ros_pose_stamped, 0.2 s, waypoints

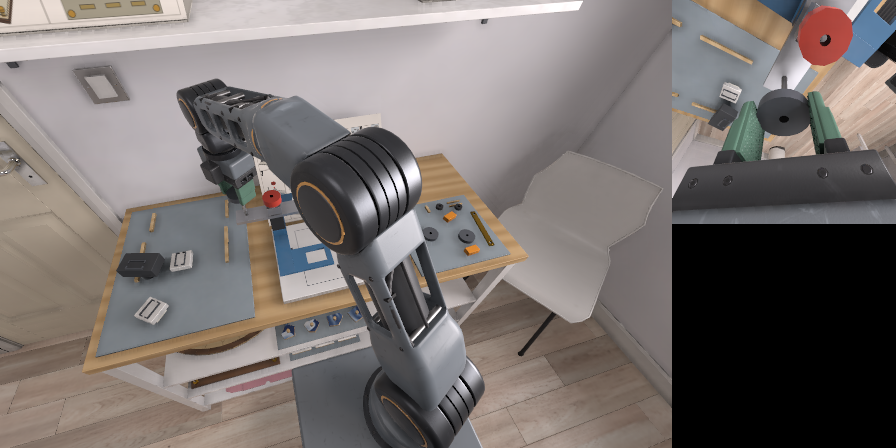R 502 234 315, 0 0 -100, -77 -64 0, 46. Base. Head -15 50. Camera 15 147 737, 62 -17 -77, -26 -97 0
pose: {position: {x: 0.5022, y: 0.2343, z: 0.3154}, orientation: {x: -0.906, y: 0.424, z: 0.002, w: 0.002}}
gripper: {position: 0.0459}
base: {forward: 0.0000, left: 0.0000, turn_left: 0.000}
head: {pan: -0.261, tilt: 0.872}

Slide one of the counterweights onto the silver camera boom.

pose: {position: {x: 0.5029, y: 0.2332, z: 0.3103}, orientation: {x: -0.906, y: 0.424, z: 0.002, w: 0.002}}
gripper: {position: 0.0358}
head: {pan: -0.260, tilt: 0.872}
